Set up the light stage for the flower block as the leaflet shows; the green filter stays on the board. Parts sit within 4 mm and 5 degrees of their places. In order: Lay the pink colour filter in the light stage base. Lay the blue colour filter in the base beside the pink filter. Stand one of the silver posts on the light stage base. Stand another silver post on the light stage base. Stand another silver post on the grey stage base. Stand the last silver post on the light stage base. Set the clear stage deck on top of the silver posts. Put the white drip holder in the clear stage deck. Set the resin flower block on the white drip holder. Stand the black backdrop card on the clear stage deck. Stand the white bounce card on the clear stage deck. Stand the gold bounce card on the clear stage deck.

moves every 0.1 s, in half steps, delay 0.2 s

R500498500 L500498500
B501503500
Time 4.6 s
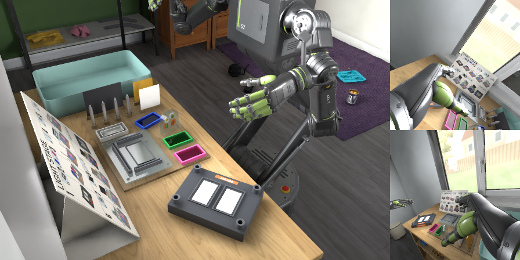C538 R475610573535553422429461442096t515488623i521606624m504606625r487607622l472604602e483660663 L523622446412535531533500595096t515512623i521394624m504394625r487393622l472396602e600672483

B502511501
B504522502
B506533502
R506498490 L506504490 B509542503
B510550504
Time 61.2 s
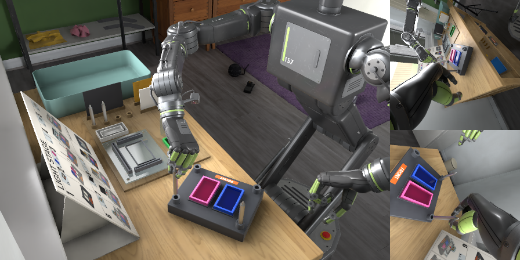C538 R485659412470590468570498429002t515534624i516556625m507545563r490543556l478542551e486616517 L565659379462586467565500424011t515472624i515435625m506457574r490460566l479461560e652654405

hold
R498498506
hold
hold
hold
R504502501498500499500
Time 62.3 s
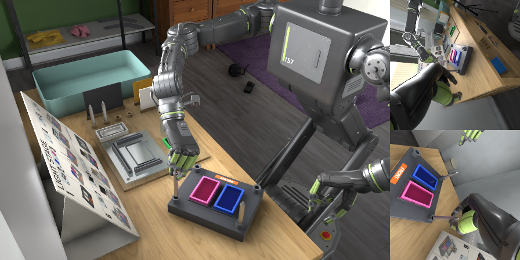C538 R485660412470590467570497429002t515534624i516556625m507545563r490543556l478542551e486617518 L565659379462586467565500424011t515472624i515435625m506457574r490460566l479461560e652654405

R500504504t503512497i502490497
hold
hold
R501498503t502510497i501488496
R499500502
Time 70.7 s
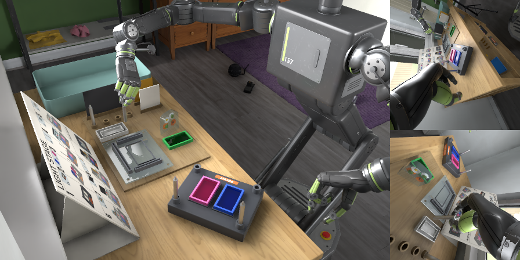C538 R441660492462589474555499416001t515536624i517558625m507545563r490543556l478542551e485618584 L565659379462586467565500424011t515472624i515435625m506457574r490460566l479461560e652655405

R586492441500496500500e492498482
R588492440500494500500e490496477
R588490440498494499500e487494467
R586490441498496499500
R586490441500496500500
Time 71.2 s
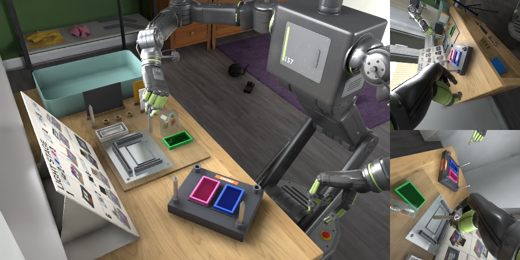C538 R464658475463589472559499419001t515536624i517558625m507545563r490543556l478542551e483617580 L565659379462587467565500424011t515472624i515435625m506457574r490460566l479461560e652654405

R586490441500494500500
R586492441498494499500
R586492441498496499500e488492433
R586490441498496499500
R588490440497496501500
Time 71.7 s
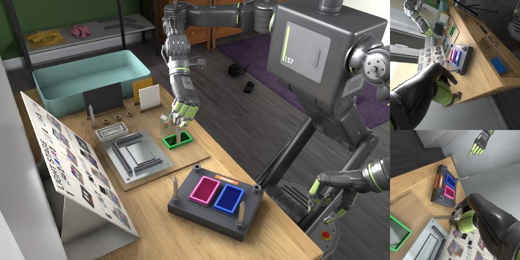C538 R489656457465589470562498422001t515536624i517558625m507545563r490543556l478542551e479616563 L565659379462586467565500424011t515472624i515435625m506457574r490460566l479461560e652654405

R587490442500496500500
R587490444500494500500
R585490443
R585492443498496499500
R585492443498494499500e522494407
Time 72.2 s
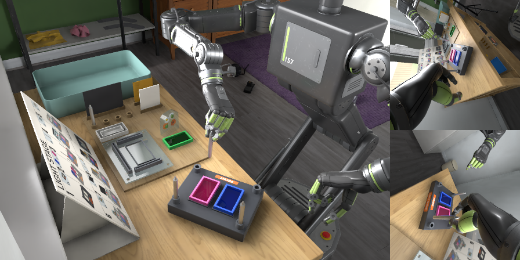C538 R511654443466589469566499424001t515536624i517558625m507545563r490543556l478542551e478615545 L565659379462586467565500424011t515472624i515435625m506457574r490460566l479461560e652654405

R585492443t503511497e525488409
R585492443498496499500e532492409
R578502449500496500500e538508416
R567508456497496501500e536508430
R540524475e525516458
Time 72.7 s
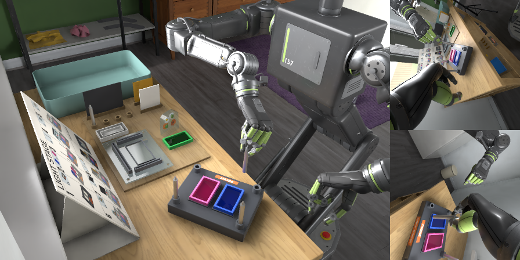C538 R534653427468589468568498427001t516536624i517558625m507545563r490543556l478542551e484614521 L565659379462587467565500424011t515472624i515435625m506457574r490460566l479461560e652655404

R513532494
R500520504
hold
hold
hold
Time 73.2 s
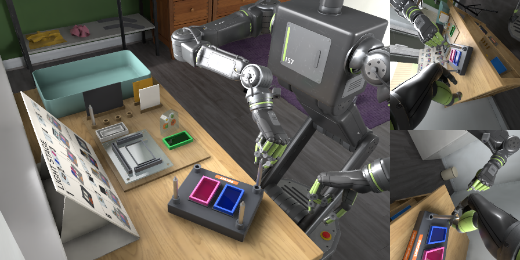C538 R540659422468589467569498428001t516536624i517558625m507545563r490543556l478542551e489618512 L565659379462586467565500424011t515472624i515435625m506457574r490460566l479461560e652654405

R501502503
R500508504502500501500
R499510504
R499508502
R501508503
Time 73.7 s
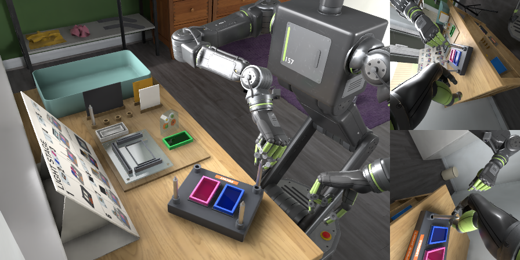C538 R541660422468589467569499428001t516536624i517558625m507545563r490543556l478542551e489618512 L565659379462586467565500424011t515472624i515435625m506457574r490460566l479461560e652654405

R501510503
hold
hold
hold
hold
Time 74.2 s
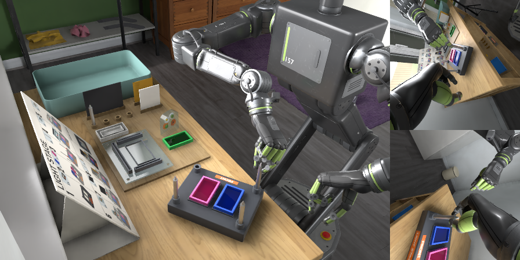C538 R540663422467589467569499428001t516536624i517558625m507545563r490543556l478542551e490620512 L565659379462586467565500424011t515472624i515435625m506457574r490460566l479461560e652654405

hold
R500498504
hold
Rt501511496i501490497
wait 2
R500506504
R500514504
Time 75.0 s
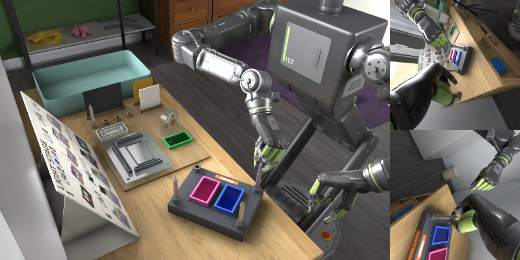C538 R540663422467589467569499428000t516536624i516559625m507545563r490543556l478542551e490620512 L565659379462586467565500424011t515472624i515435625m506457574r490460566l479461560e652654405

R499516504
R499514502t500507498i501492497
Rt500502499i500497499
Rt500499500i500501500
Rt500497500i500503500
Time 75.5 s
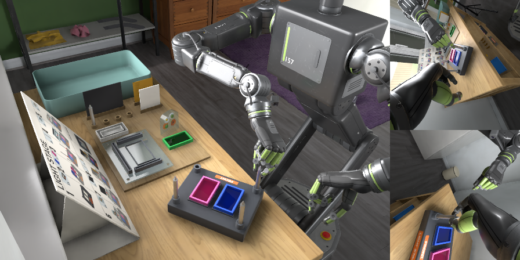C538 R540666422468589467569499428000t516537624i516559625m507545563r490543556l478542551e490622512 L565659379462586467565500424011t515472624i515435625m506457574r490460566l479461560e652654405

Rt500495500i500505500
Rt499491500i499508500m500498503r500498503l500499502
Rt499493500i499506500m500499504r500497504l501498506
Rm500500505r500498506l500499504
R501490503m500500504
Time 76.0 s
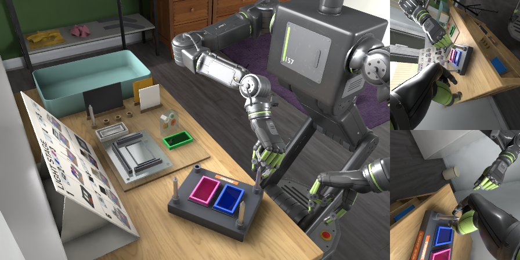C538 R540666422468589467569499428009t516531624i516565625m507545564r490543557l478541552e490623512 L565659379462586467565500424011t515472624i515435625m506457574r490460566l479461560e652654405

R501468503i500499500m500498505l500500502
R496446505i500499500m500498504r500500502
R480430513500502500500m500499503r500500502
R459430529500506500500m500500502r500500502l501500502
R433456544500508500500m500501502r500500502
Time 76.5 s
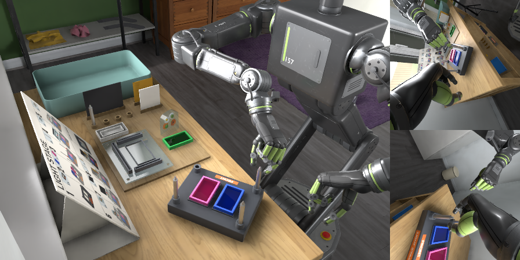C538 R540661422467589467569499428014t515526624i515568626m507542571r490540563l478540557e489619512 L565659379462586467565500424011t515472624i515435625m506457574r490460566l479461560e652654405

R416486555500510500500r500500502e465486578
R408502558500512500500l500499501
R408504558500512500500
R411504557500512500500
R408504558500512500500
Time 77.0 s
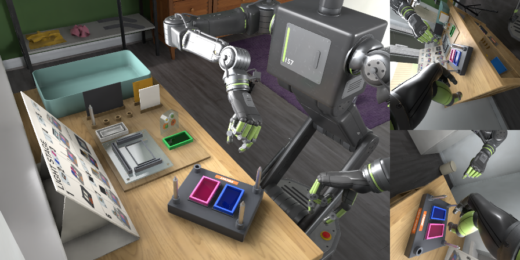C538 R522652434465589470563499423014t515526624i515568626m507543574r490540566l479539559e481613529 L565659379462587467565500424011t515472624i515435625m506457574r490460566l479461560e652655404

R410504559500510500500
R410506559500510500500
R408506558500512500500e501494574
R408504558502512501500e504496571
R408502558501512503500e507498563
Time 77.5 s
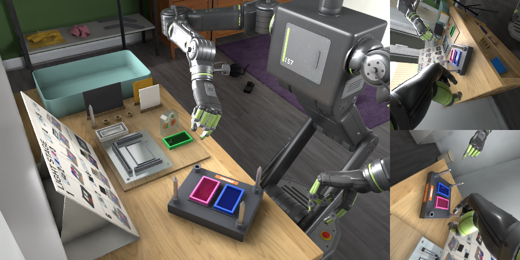C538 R497653449462588473555498417014t515526624i515568626m507543574r490540566l478539560e478615552 L565659379462586467565500424011t515472624i515435625m506457574r490460566l479461560e652655405

R411506557499512502500e509500558
R410508559500512500500
R410504559500512500500
R410504559500512500500
R411504557500510500500
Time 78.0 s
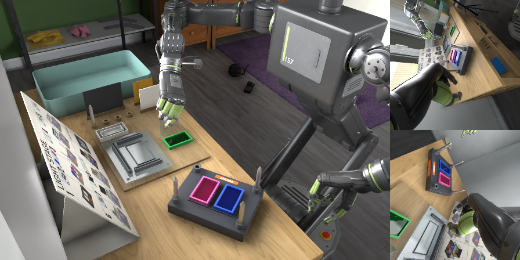C538 R472655464459588477545498411014t515526624i515568626m507543574r490540566l478539560e480615570 L565659379462586467565500424011t515472624i515435625m506457574r490460566l479461560e652654405

R411504557500510500500
R408504558500512500500
R408504558500512500500
R410504559502512501500e506500513
R411504557501512503500e503496508
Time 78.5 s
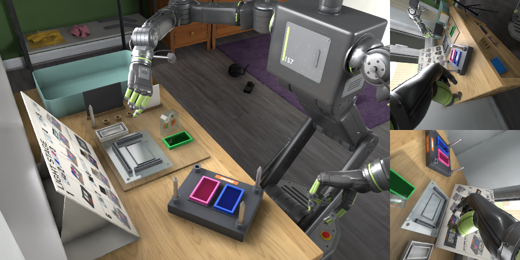C538 R447657479457588482536498407014t515526624i515568626m507543574r490540566l478539560e483616579 L565659379462586467565500424011t515472624i515435625m506457574r490460566l479461560e652654405

R411504557499512502500
R411504557500512500500
R413506556500512500500
R417514553500510500500
R428522545500510500500
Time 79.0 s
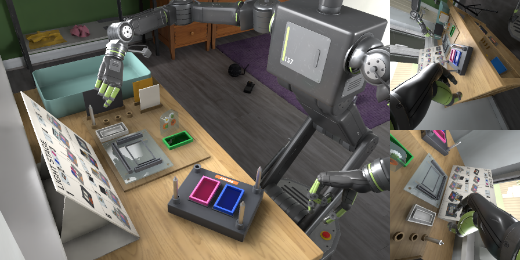C538 R422658494455588487525498403014t515526624i515568626m507543574r490540566l478539560e483617580 L565659379462586467565500424011t515472624i515435625m506457574r490460566l479461560e652654405

R460530525
R487534510501502503500
R501518503
R504504501
hold
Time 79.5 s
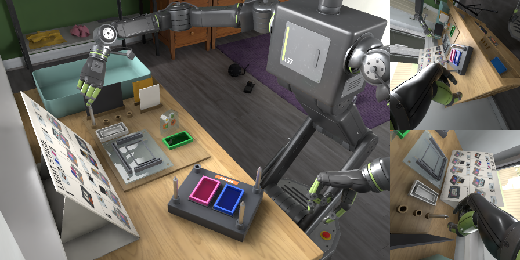C538 R407665503454588489519498402014t515526624i515568626m507543574r490540566l478539560e482620574 L565659379462586467565500424011t515472624i515435625m506457574r490460566l479461560e652654405

hold
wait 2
R503498499
hold
R503498499
hold
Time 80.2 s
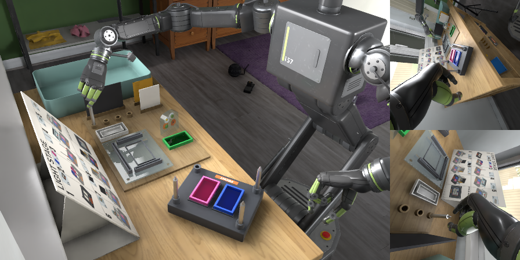C538 R407666503454588490519498402014t515526624i515568626m507543574r490540566l478539560e482621575 L565659379462586467565500424011t515472624i515435625m506457574r490460566l479461560e652654405

hold
R502512501t500501500i500497500
R503526499t500502500i500496499e498506495
R503532499t500507499i501492498m500501498r500500498l501501498e500508496
R500526500t500504500i501495500m499501501r500499500l501500500
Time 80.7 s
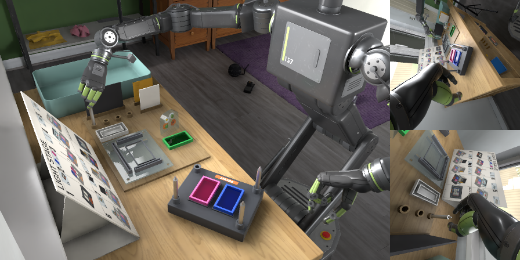C538 R407668503454588490519498402013t515527624i515566626m507543574r490540566l478539560e482621575 L565659379462586467565500424011t515472624i515435625m506457574r490460566l479461560e652654405

R502516501i500498501r500500501
Rt500502501i500499501r500500501l500500501
Ri500496500
Rt500504500i501495500
Rt500505500i501495500
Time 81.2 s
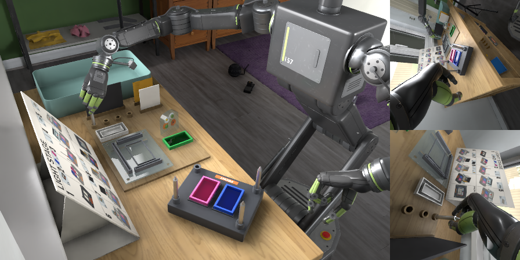C538 R407673503454588490519498402005t515532624i516560626m506544575r490540566l479539560e482623574 L565659379462586467565500424011t515472624i515435625m506457574r490460566l479461560e652654405

Rt500502499i500499499
Rt500506498i500495498m500500499r500500499l500500499
Rt501510496i501490496m500500497r500500497l500500497
Rt501511496i502489496l501500497
Rt501510497i502489496m500500497r500500497
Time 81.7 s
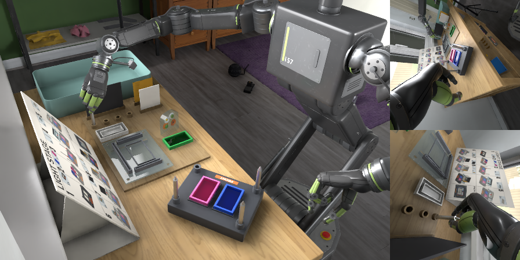C538 R407673503454588490519498402001t515535624i516557625m506544574r490540565l479539559e482623574 L565659379462586467565500424011t515472624i515435625m506457574r490460566l479461560e652654405

Rm500500497r500500497l501501497
Rm500500497
Rm500500497r500500497l500500498
Rm500500497r500500497l500500498
hold
R501494503m500500497r500501498l500501498
R501474503
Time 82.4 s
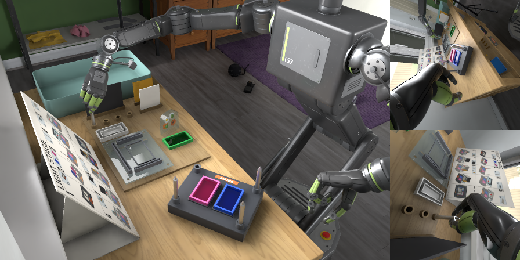C538 R407673503454588490519498402001t516535624i516557625m506545568r490540560l479540554e482623574 L565659379462586467565500424011t515472624i515435625m506457574r490460566l479461560e652655405

R504452500m500500497r500501498l500501498
R523440485
R546442471500498500500
R569458456500494500500m500500498r499502499l500501500
R583476447500494500500e505484519
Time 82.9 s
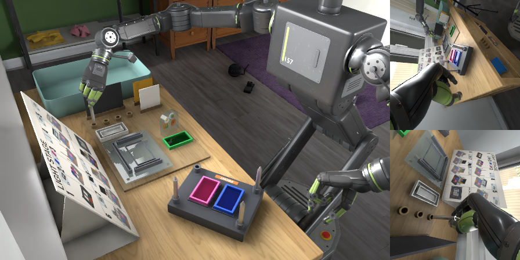C538 R409665502454588490519498402001t516535624i516557625m506545564r490541557l478541551e482620576 L565659379462586467565500424011t515472624i515435625m506457574r490460566l479461560e652655405

R590488441500494500500e504488512
R590488441498494499500e499490502
R591490439499492497500e498494495
R590488441500492500500e494492487
R592488442500494500500e493494480
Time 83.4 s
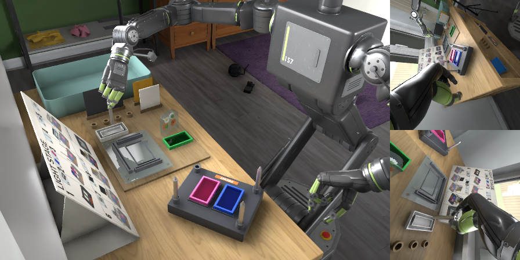C538 R431659487454588487524498403001t516535624i516557625m506545562r490543556l478542551e483616580 L565659379462586467565500424011t515472624i515435625m506457574r490460566l479461560e652654405

R592488442500494500500e492494477
R590488441498492499500e489492468
R590490441499492497500
R590488441500494500500
R590490441500494500500
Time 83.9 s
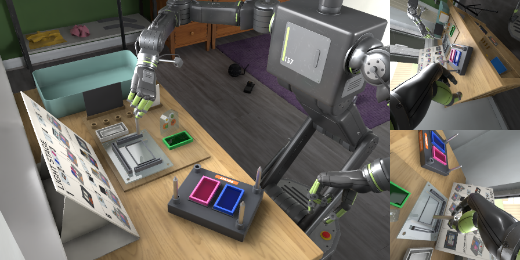C538 R455657471456588484531499405001t516535624i516557625m506545562r490543556l478542551e481614574 L565659379462587467565500424011t515472624i515435625m506457574r490460566l479461560e652655405

R590488441500494500500
R592488442500492500500
R591488444500492500500
R589490443498494499500
R584496445498494499500e501498427
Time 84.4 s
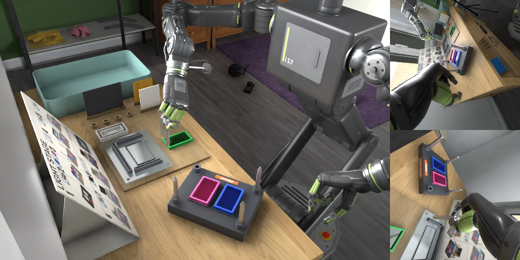C538 R479654455457588482537499407001t516535624i516557625m506545562r490543556l478542551e478614559 L565659379462586467565500424011t515472624i515435625m506457574r490460566l479461560e652655405

R574508454500494500500e503498432
R545522473 Le501500498
R517534494
R501518503
hold
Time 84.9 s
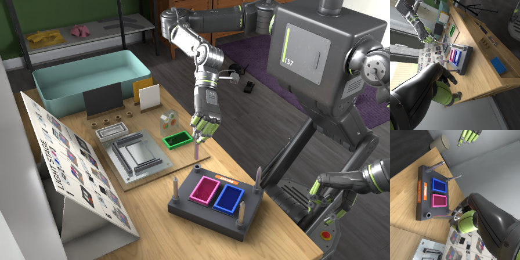C538 R499656442458589481541500409001t516535624i516557625m506545562r490543556l478542551e479614542 L565660379462587468565500424011t515472624i515435625m506457574r490460566l479461560e652655405

hold
hold
R502502501496500499500
R502508501494500500500
R501510503
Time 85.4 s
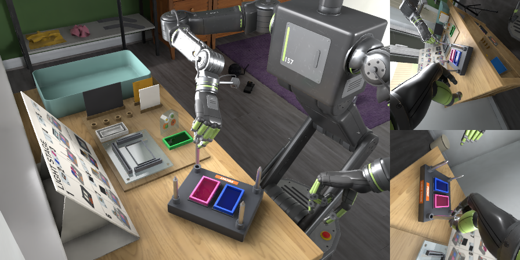C538 R500659442458588480541499409001t516535624i516557625m506545562r490543556l478542551e479616542 L565659379462586467565500424011t515472624i515435625m506457574r490460566l479461560e652654405

R500508504
R499508504
R499510502
R501506503
hold
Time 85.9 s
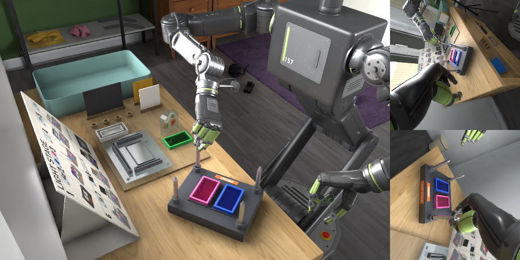C538 R500662442458588478541496409001t516535624i516557625m506545562r490543556l478542551e479618543 L565659379462586467565500424011t515472624i515435625m506457574r490460566l479461560e652654405

hold
hold
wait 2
R499498504
hold
hold
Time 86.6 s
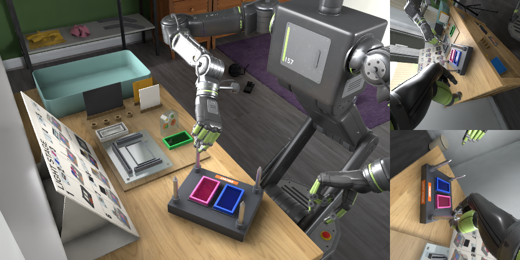C538 R500663442458588478541497409001t516535624i516557625m506545562r490543556l478542551e479619543 L565659379462586467565500424011t515472624i515435625m506457574r490460566l479461560e652654405

hold
R499506504
R500514504
R501518503
R501516503t500507498i501492497
Rt500503499i500497499
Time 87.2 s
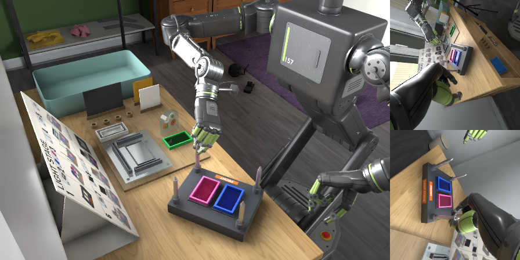C538 R499665442458588478541496409001t516535624i516557625m506545562r490543556l478542551e479620544 L565659379462586467565500424011t515472624i515435625m506457574r490460566l479461560e652654405

Rt500499500i500501500
R501496503t500497500i500503500
Rt501495500i500505500
Rt500492500i499509500m500499505r500500503l501498503
Rt500495500i499507500m500499504r500499504l500499503
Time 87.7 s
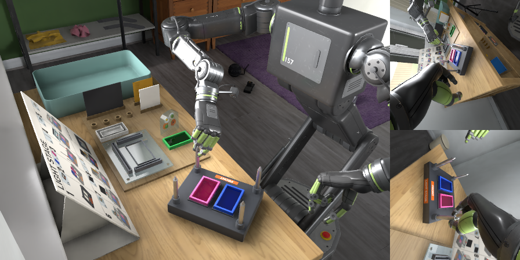C538 R499666442458588478541496409005t515533624i516559625m506545562r490543556l478542551e479621544 L565659379462586467565500424011t515472624i515435625m506457574r490460566l479461560e652654405

Rm500499507r500498507l500499504
R499492502m500500504r500499504l500499502 L496494505
R499472502r500501503l501498504 L484484513
R495454507m500500502r500500502 L467478524501502498500
R477448519500498500500m500500502r500500502l501499503 L443488540501504496500
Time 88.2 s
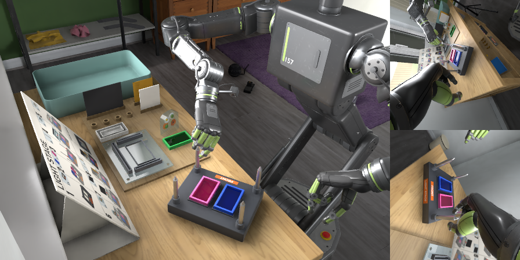C538 R499665442458588478541497409014t515527624i515568625m506543569r490541562l478540556e479621544 L565659379462587467565500424012t515472624i515435625m506457574r490460566l479461560e652654404

R455458532m500500504r500499503 L423500553503504497500e439504480
R433486544501496498500t500505499i501495499m500500502r500499501 L412506560503504497500e424514485
R420512555503494499500t499500500i500499500m500501503r500499501 L412508560503504497500e416518490
R414524559503494499500t500504499i500496499m500501501r500500499l500501500 L412510560503504497500
R414526559501496498500t500498501i499502501m500500501r500500501 L412510560503504497500
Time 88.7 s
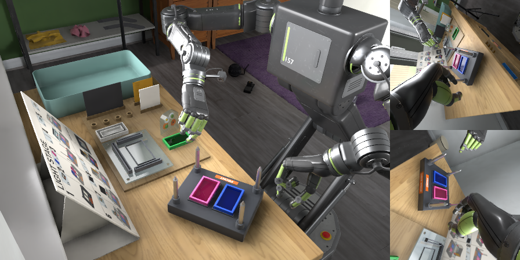C538 R488657449459588477543497410011t515529624i516565625m506543573r490540566l479539559e478615552 L546658391464588470563499422012t515472624i515435625m506457574r490460566l479461560e639653399

R416524559501496498500t500503500i500497500m500500499r500500499 L412510560503504497500
R417524557500494500500t500498501i500502501m500499500r500499500 L412510560503504497500
R417524557502494501500i500501500m500500501r500500501 L412510560503504497500
R415524557503496499500r500500501l500500501 L413510558503504497500
R416524555503496499500 L413510558503504497500e408504530
